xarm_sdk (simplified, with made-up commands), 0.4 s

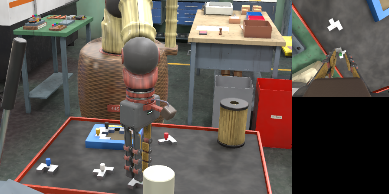R 757 163 51, 0 0 -100, -86 51 0, 32. Camera 1613 264 559, -93 -10 -35, -11 99 1
arm.set_servo_cartesian([757.1, 162.6, 50.7, -179.9, 0.2, -120.5])
arm.set_gripper_position(205)

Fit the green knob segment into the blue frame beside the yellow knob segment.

arm.set_servo_cartesian([757.9, 162.5, 34.7, -179.9, 0.2, -120.5])
arm.set_gripper_position(160)
